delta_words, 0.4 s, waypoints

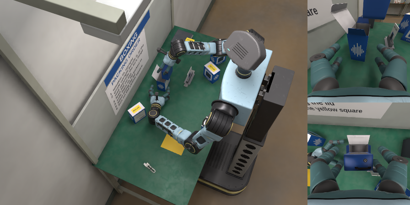R -53 1468 1027, -38 91 15, 37 0 93, 87, tips 19 -51 131, 19 52 131, -19 43 132, -19 -44 131. L -86 1619 956, 17 26 95, 98 0 -17, 83, tips 19 49 131, 19 -50 131, -19 -50 131, -19 50 131. Base. Camera 1690, -7 88 47, 100 8 0

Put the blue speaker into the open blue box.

R left 30 down 40 away 10 tipleft 1 open 1i500500500m500483499r500517499 L right 8 down 18 away 44 tipaway 0 close 16t500491500i500507500m500507500r500493500 B500500500
